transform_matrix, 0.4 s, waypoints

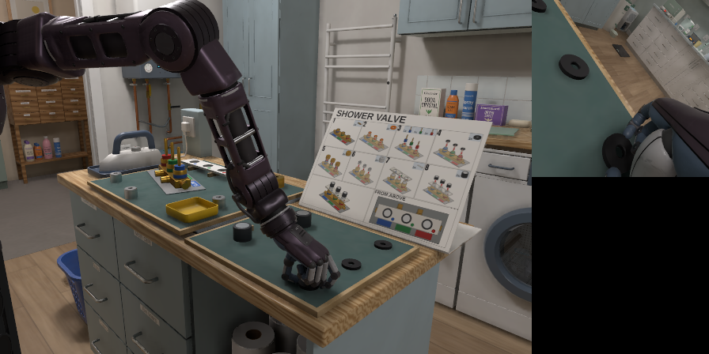R -67 -639 1, 0 0 -100, -46 -89 0, 22, tips 13 15 90, 14 62 90, 6 37 59, -8 33 53, -17 33 48. Base. Camera -681 -526 372, 96 -6 -27, -6 -100 0
matrix: 0.886 -0.464 0.004 -0.067 -0.464 -0.886 0.002 -0.639 0.003 -0.003 -1.000 0.001; gripper: 0.022; thumb: 0.013 0.015 0.090; index: 0.014 0.062 0.090; middle: 0.006 0.037 0.059; ring: -0.008 0.033 0.053; little: -0.017 0.033 0.048
base: 0.000 0.000 0.000

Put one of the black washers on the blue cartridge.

matrix: 0.886 -0.464 0.003 -0.067 -0.464 -0.886 -0.001 -0.639 0.003 -0.001 -1.000 0.000; gripper: 0.004; thumb: 0.014 0.020 0.090; index: 0.014 0.060 0.090; middle: 0.006 0.037 0.055; ring: -0.008 0.034 0.049; little: -0.018 0.033 0.045
